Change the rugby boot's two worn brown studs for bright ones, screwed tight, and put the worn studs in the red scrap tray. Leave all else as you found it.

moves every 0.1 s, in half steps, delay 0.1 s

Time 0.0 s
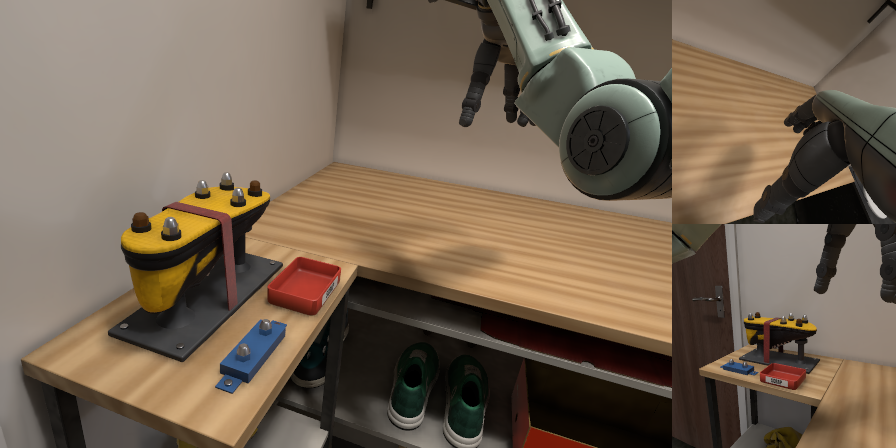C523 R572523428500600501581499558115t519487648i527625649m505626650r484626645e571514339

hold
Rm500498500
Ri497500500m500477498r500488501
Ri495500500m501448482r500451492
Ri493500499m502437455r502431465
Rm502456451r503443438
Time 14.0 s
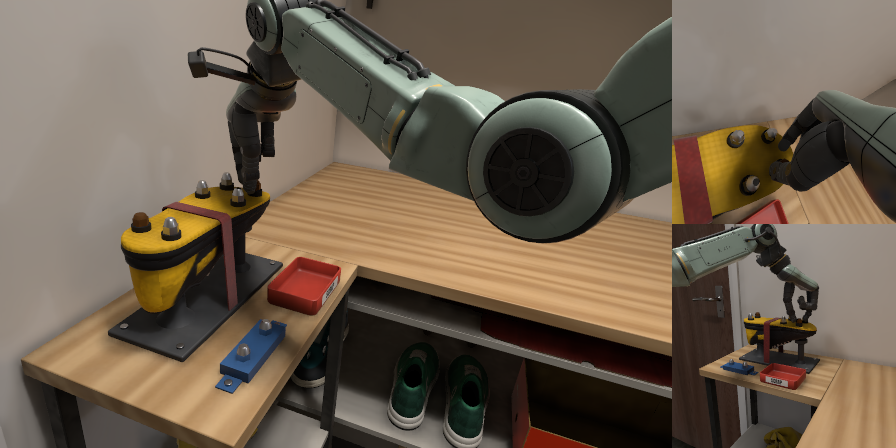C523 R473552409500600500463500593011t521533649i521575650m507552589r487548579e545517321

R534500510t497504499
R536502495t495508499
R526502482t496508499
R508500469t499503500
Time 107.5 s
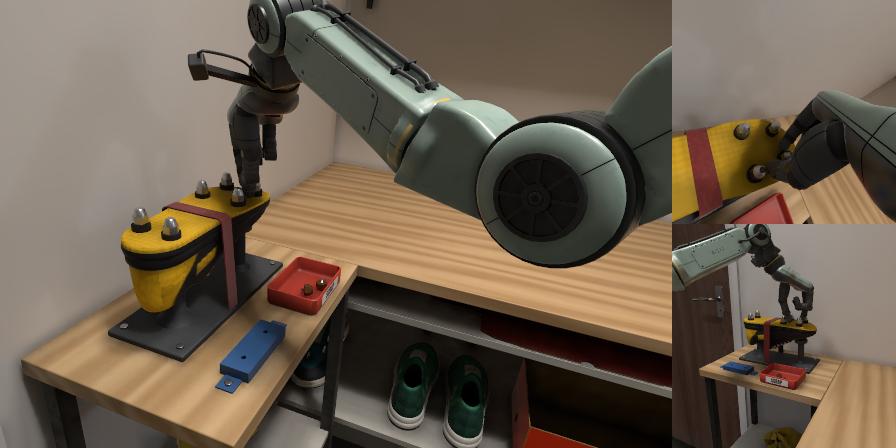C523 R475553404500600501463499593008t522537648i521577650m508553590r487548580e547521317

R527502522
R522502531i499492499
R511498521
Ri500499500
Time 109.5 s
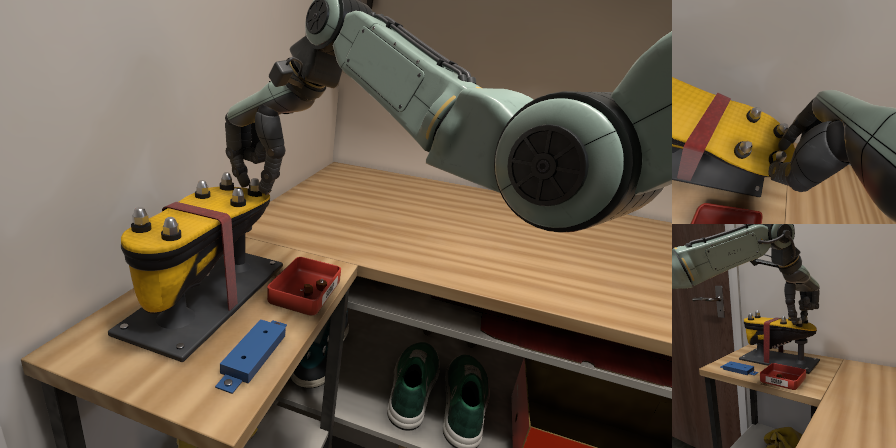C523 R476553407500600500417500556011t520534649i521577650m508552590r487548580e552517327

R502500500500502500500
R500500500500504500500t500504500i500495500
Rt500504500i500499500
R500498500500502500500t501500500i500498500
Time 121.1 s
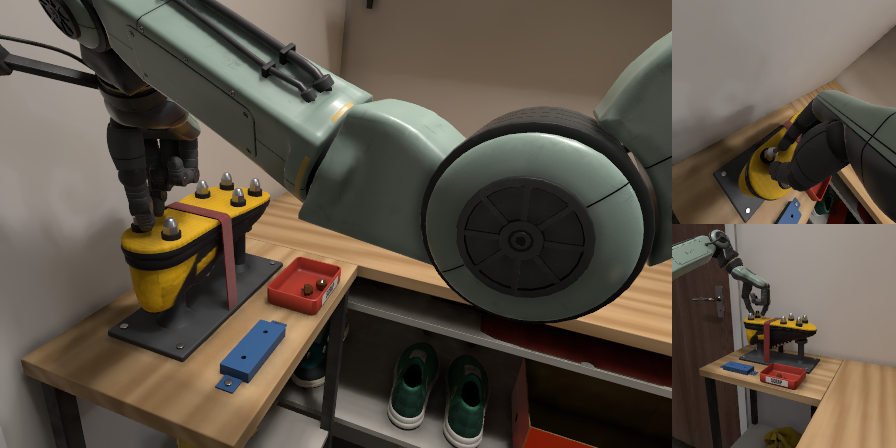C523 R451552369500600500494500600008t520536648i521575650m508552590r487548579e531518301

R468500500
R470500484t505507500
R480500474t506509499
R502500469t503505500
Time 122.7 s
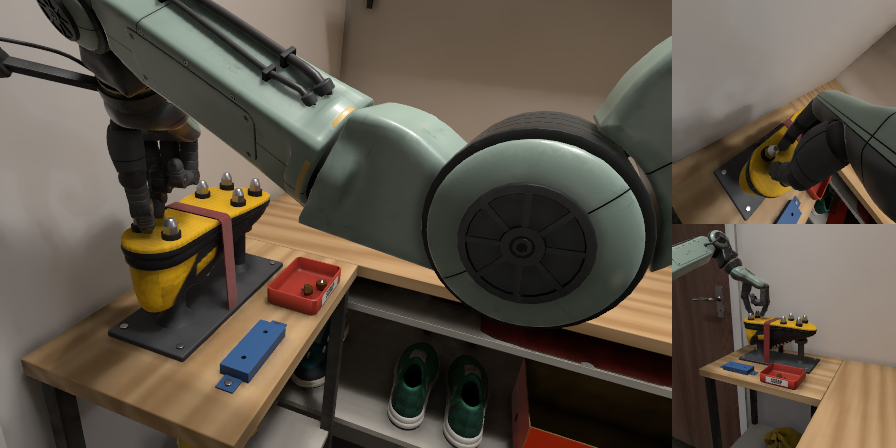C523 R452552368500600500494500600010t520535649i521576650m508552590r487548579e532519300

R472500514
R466500501
R470500484t505507499
R482500474t506509499
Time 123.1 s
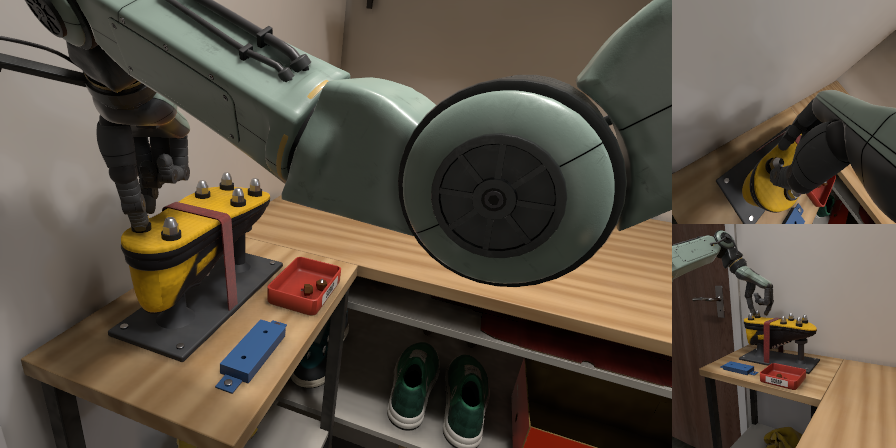C523 R448552370501600499494501600016t515529649i521577650m508552590r487548579e527514302

R500500470
R518498471t500501500
R530500484t499499500
R535502501t499498500
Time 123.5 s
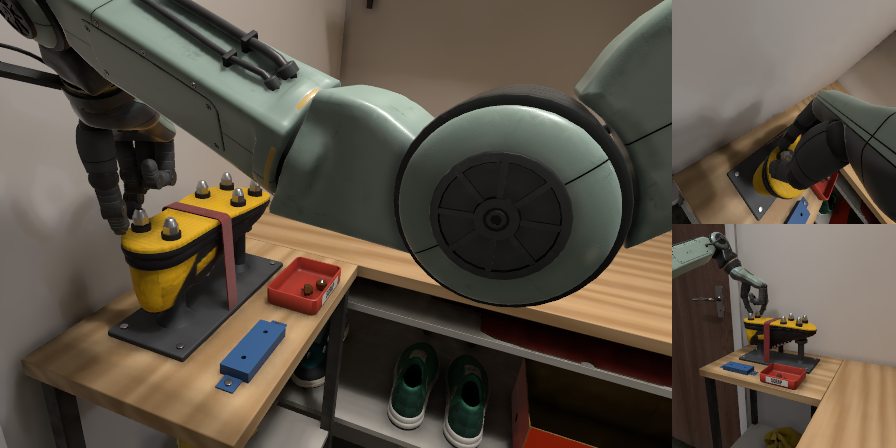C523 R446552364500600500494500600009t521537648i521579651m508552590r487548579e528516299

R532502516i500493498
R518500526t499499500i500492498
R498498531
R482500529i500500501
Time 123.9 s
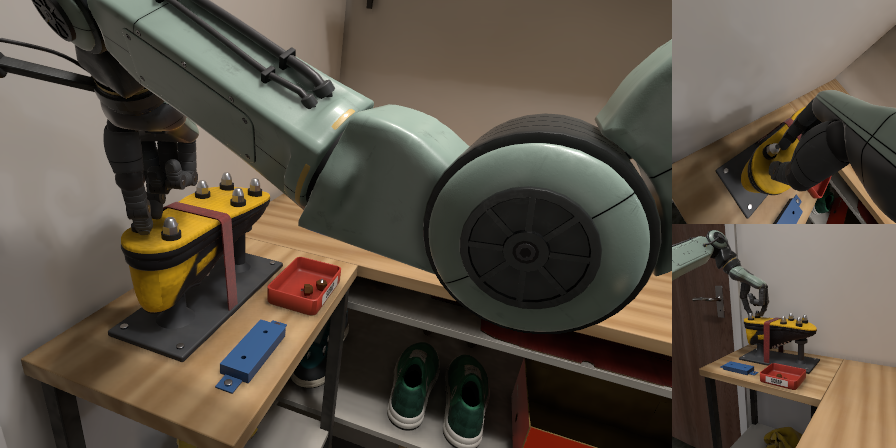C523 R451552367500600500494500600009t520536648i521577650m508552590r487548579e532519300

R470502516i500501501
R467500498
R472500484t507507500
R482502474t507509500
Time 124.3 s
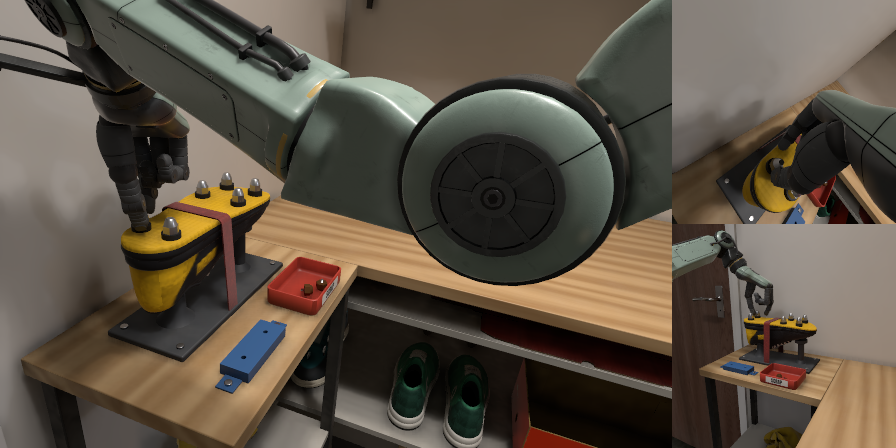C523 R447552370500600499494501600016t515529649i521577650m508552590r487548579e527514302

R500502470
R518498471t500501500
R530498484t499498500
R535500501
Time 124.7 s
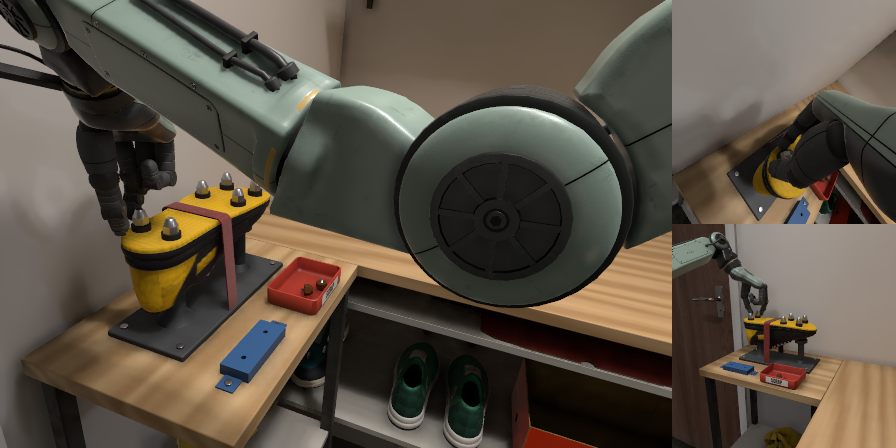C523 R446552364500600500494500600009t521538649i521579651m508552590r487548579e528516299

R530502516t499499499i500493498
R518500526t499500500i500492498
R498500531t499500500
R483500526i499500500
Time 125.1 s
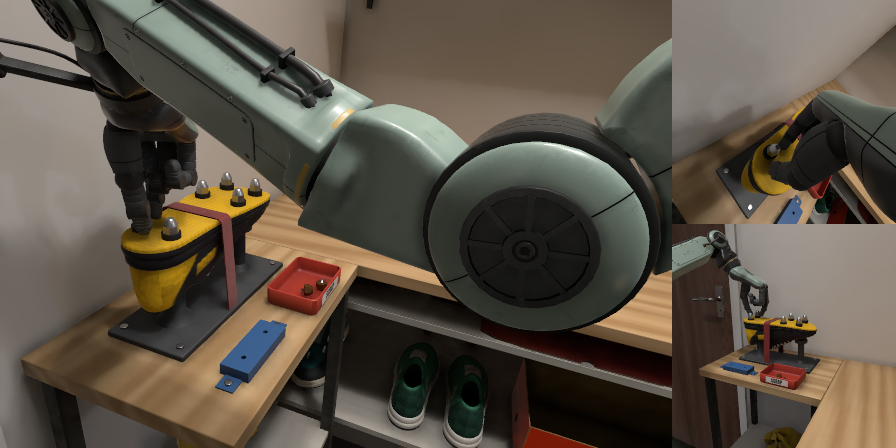C523 R451552367500600500494500600009t520536649i521576650m508552590r487548579e532519300

R472500516
R468500500i500501500
R470500484t506507499i500501500
R480500474t507509499
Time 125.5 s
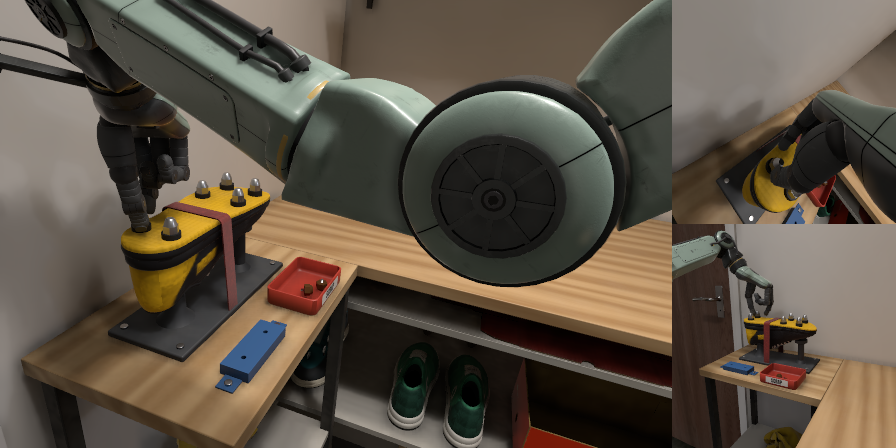C523 R447552370500600499494501600016t515529649i521576650m508552590r487548579e528514302

R500500470
R518500471t500501500
R530500484t499498500
R535500501t498498500
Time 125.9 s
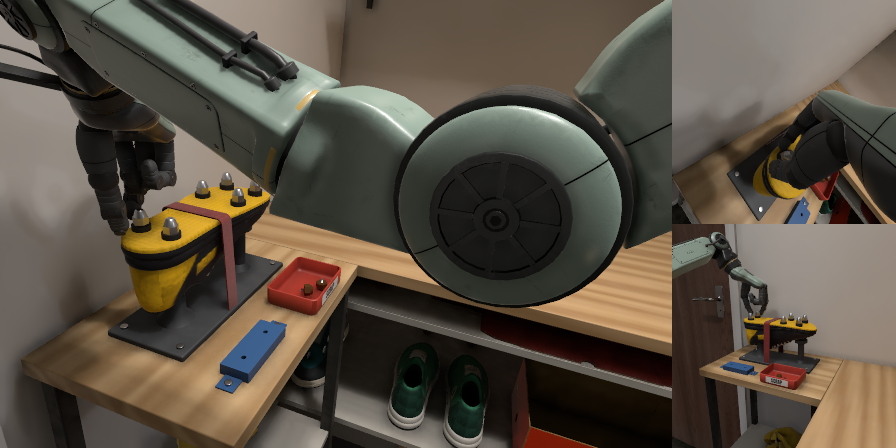C523 R446553364500600500494500600009t521537649i521579650m508552590r487548579e528516299

R532502516i500493499
R520500526i500492499
R498500531
R482500529i500499500
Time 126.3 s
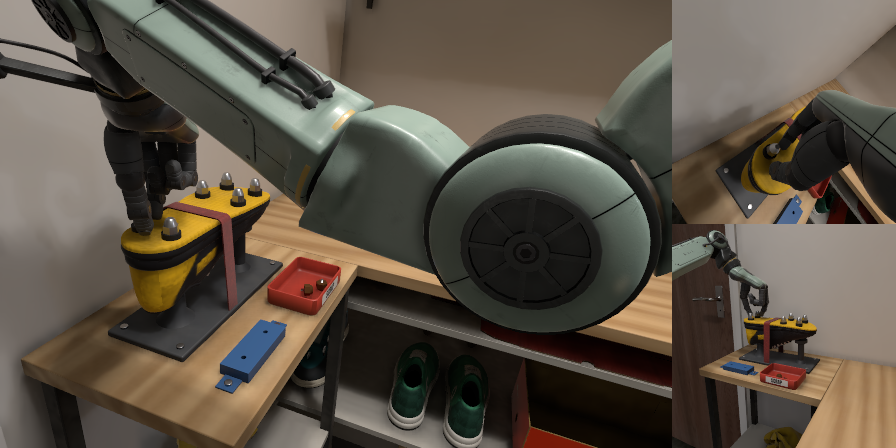C523 R452552367500600500494500600009t519536649i521577650m508552590r487548579e532519300

R470500516i500501500
R467498498
R472500484t507507499
R480502474t507509499
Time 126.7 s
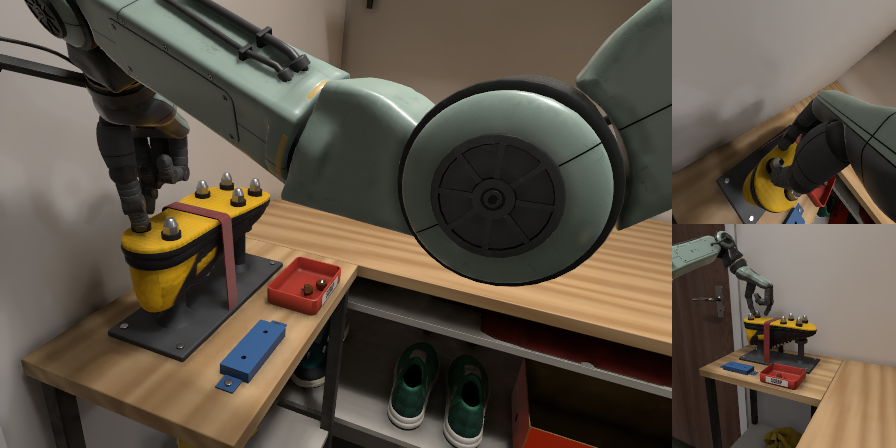C523 R447552370500600499494501600016t515529649i521576650m508552590r487548579e527514302

R500500470
R518498471t500501500
R530500484t499498500
R535502501t498498501
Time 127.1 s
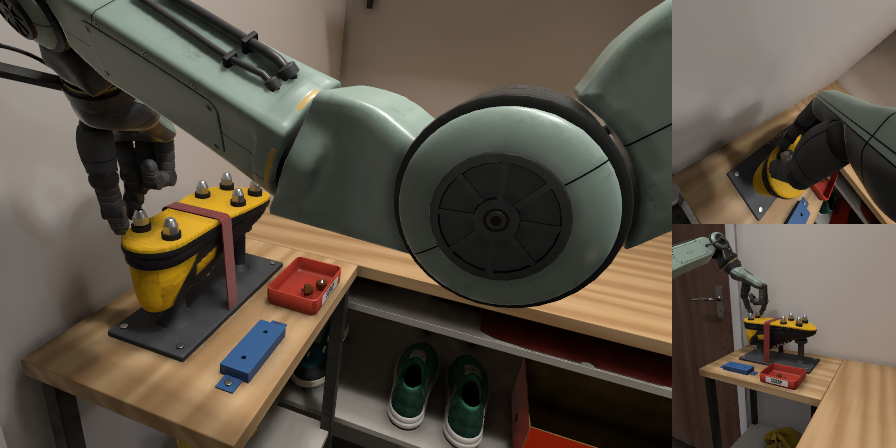C523 R445553365500600500494500600007t521538648i521576650m508552590r487548579e528516299

R532502516t499499500
R521500521i500492499
R508500515
Ri500499500
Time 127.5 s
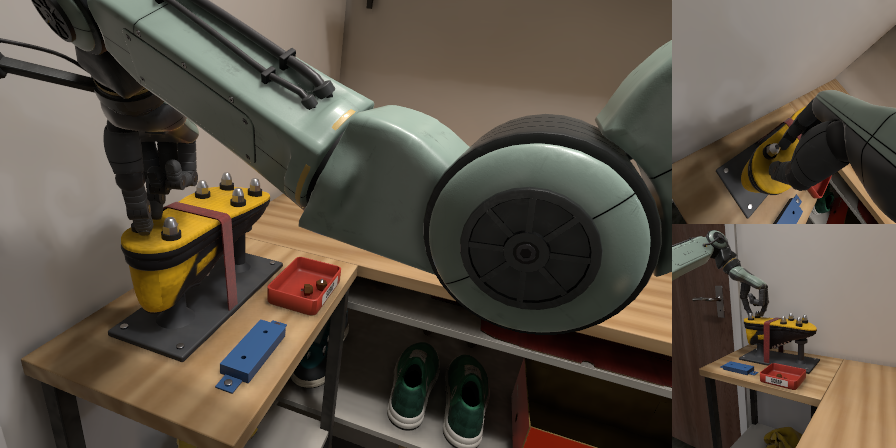C523 R452553367500600500494500600009t520536649i521577650m508552590r487548579e532519299

Ri500501500
Ri500502500
R501498504
R492498515
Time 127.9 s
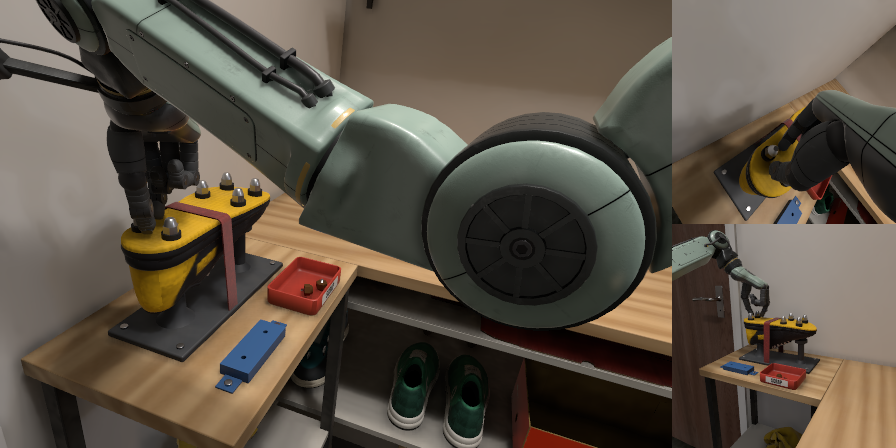C523 R452553367500600500494500600009t520536648i521576650m508552590r487548579e532519300

R481500523
R470500514
R466500501
R470500484t506506500
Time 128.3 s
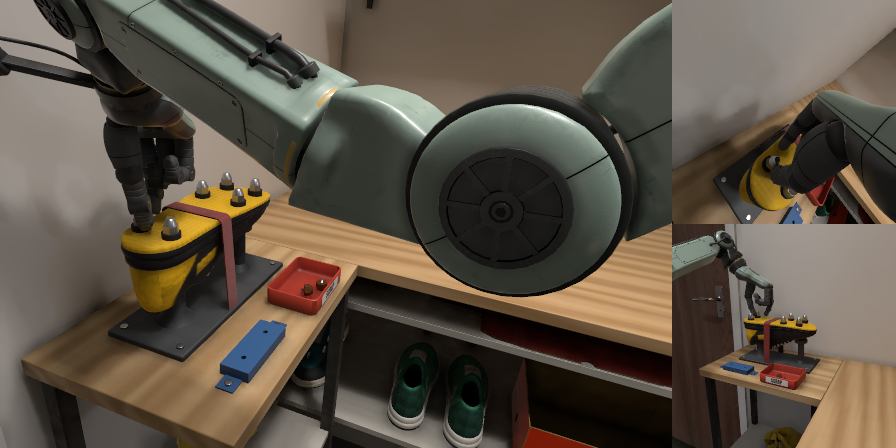C523 R449553370501600500494501600015t515530649i521577650m508552590r487548579e529515302

R482502474t506509499
R502500469
R518498471t500501500
R530500484t499499500
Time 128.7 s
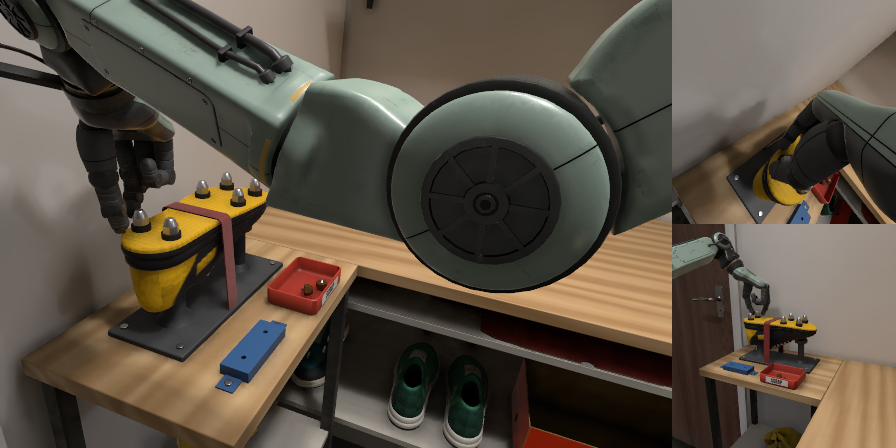C523 R445553365500600500494500600008t521537648i521577650m508552590r487548579e527515300

R533502502t499498500
R530502516i499493499
R520500526i500492498
R500500530i500496499
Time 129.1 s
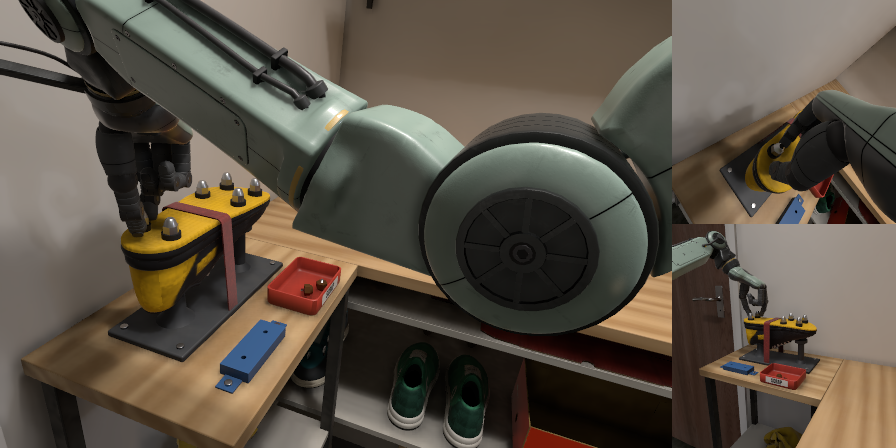C523 R451553365500600500494500600011t520536648i520579651m508552590r487548579e532519299

R482500529i500499500
R470500514i500501500
R465500499t502503500i500501500
R470500484t506507500
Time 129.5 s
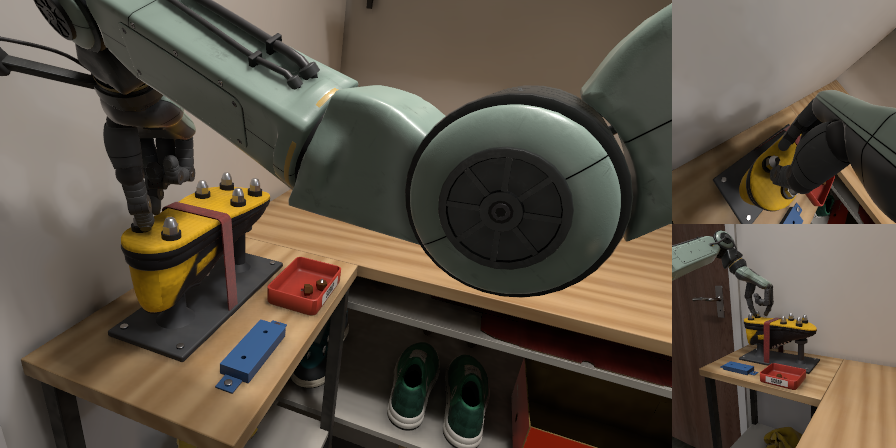C523 R448553370501600499494501600015t515530649i521576650m508552590r487548579e529515302

R482500474t506509499
R502500469
R518500471t500501500
R530500486t499498500
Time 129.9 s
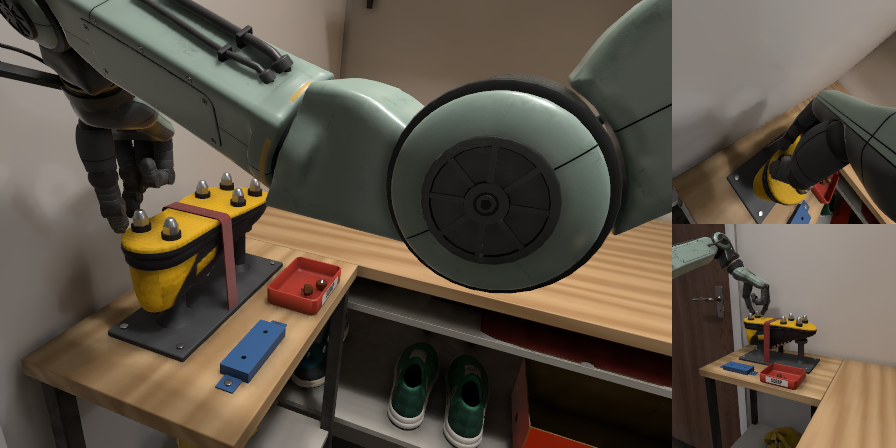C523 R445553365500600500494500600007t521537648i521576650m508552590r487548579e527515299

R535500501
R532502516i499493499
R520500526i500492499
R498500531
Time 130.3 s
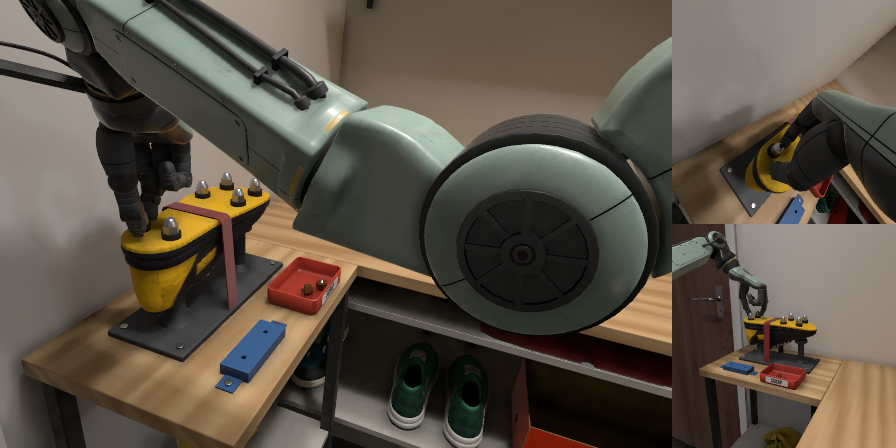C523 R451553365500600500494500600011t520536648i520579650m508552590r487548579e532519299

R481500527i500501500
R470500514
R468500500
R472500484t506506500
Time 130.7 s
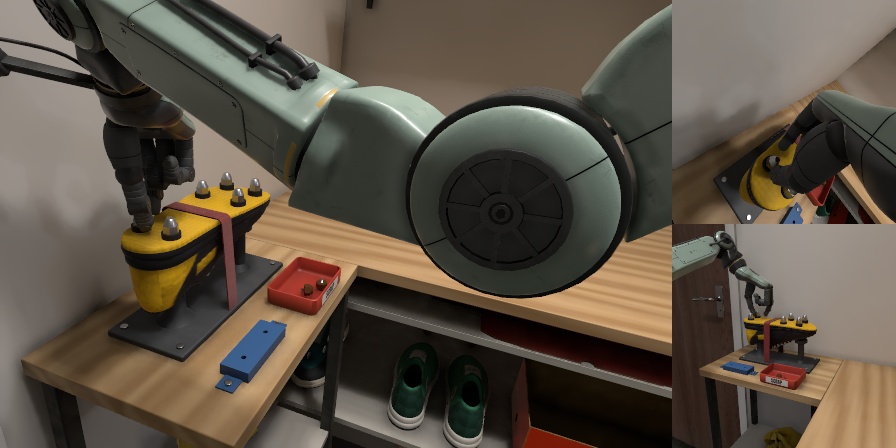C523 R448553370501600500494501600015t515530649i521576650m508552590r487548579e529515302

R480502474t506508500
R500502470
R518498471t500501500
R530498486t499499500
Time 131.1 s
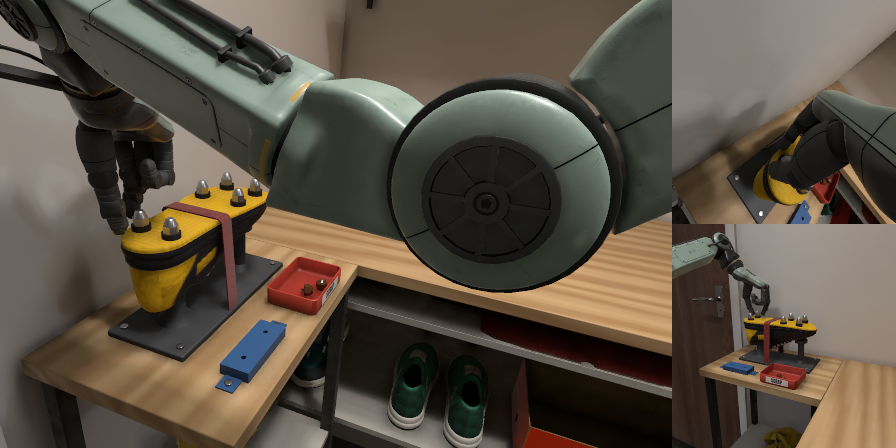C523 R445553365500600500494500600009t521537649i521577650m508552590r487548579e527515299

R535500501
R532502516t499499500i500493499
R518500526i500492499
R498498531
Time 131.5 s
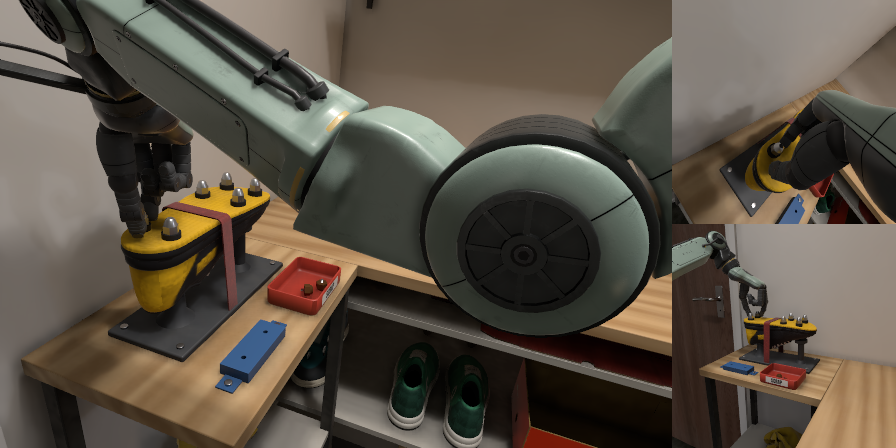C523 R451553365500600500494500600011t520536649i521579650m508552590r487548579e532519299

R482500529i500499500
R472502516i500501500
R467500498
R469500482t506507499i500501500
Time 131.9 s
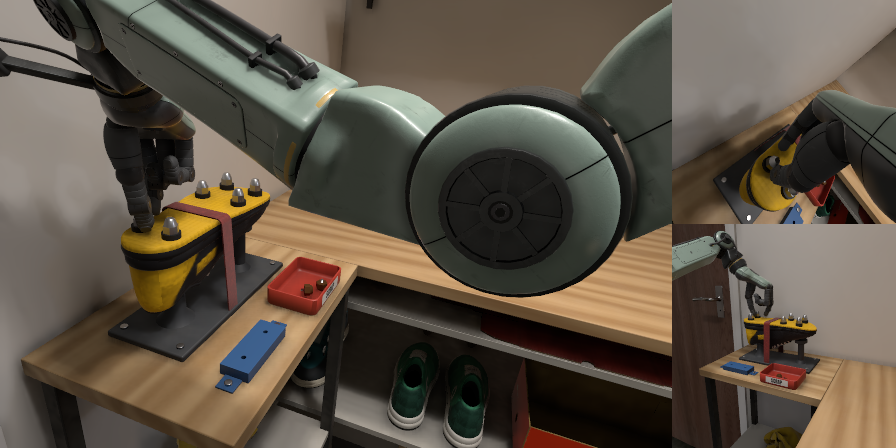C523 R449553370501600500494501600015t514530649i521576650m508552590r487548579e529515302

R477500479t507509499
R490502485t503505499
Rt500501500
Rt499499500
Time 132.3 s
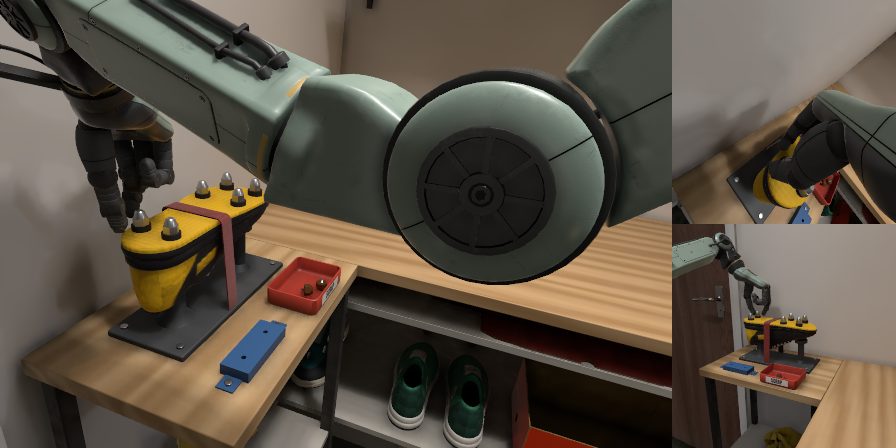C523 R444553367500600500494500600008t521537649i521576650m508552590r487548579e526514300

hold
R504500501500496500500t499498500i500501500
R518500502500482500500t499498500
R527500502500466500500
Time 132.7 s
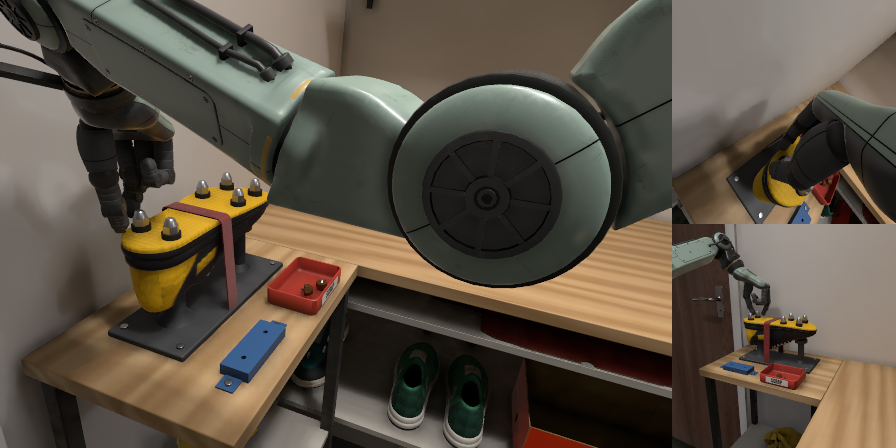C523 R444553367500600500492500600009t520536649i521576650m508552590r487548579e527514300

R518500502500456500500
R508500501500448500500
R500500498500438500500
R498502500498434500500
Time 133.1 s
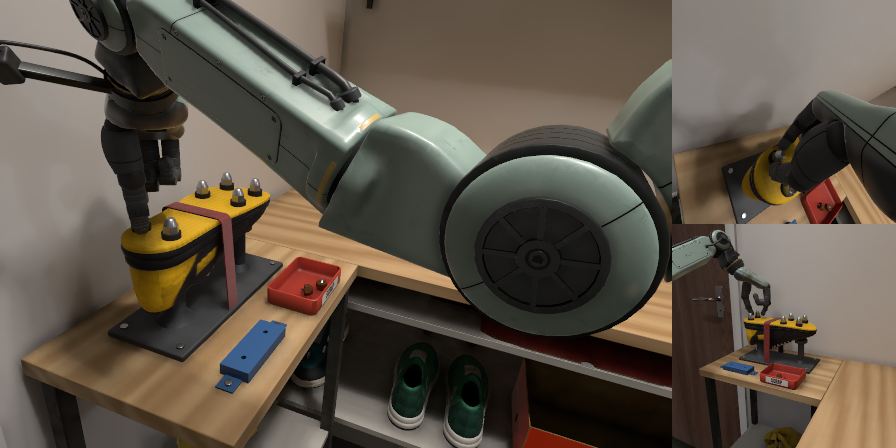C523 R448553367500600500461500592011t520534649i521577650m508552590r487548579e536522301

R500500500498432502500
R502500500498432502500
R502498502498436502500
R500498502498460500500
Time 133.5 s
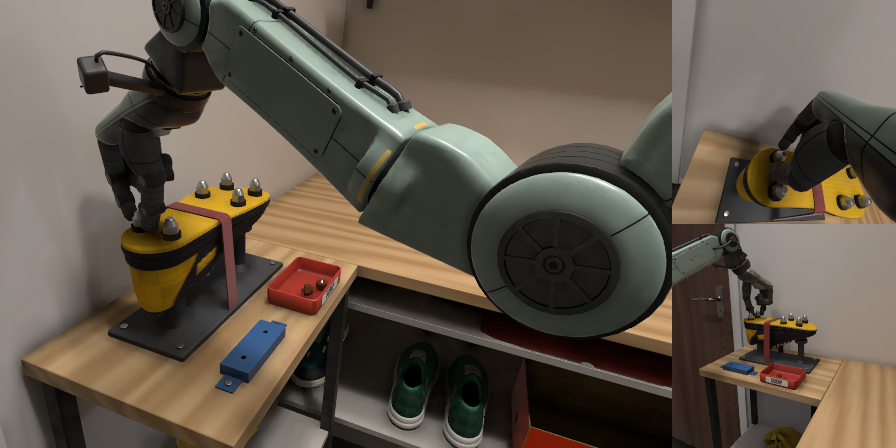C523 R448553367500600501424500565011t520534649i521577650m508552590r487548579e541524305

hold
hold
hold
R500500500500496502500t500502500i500498500
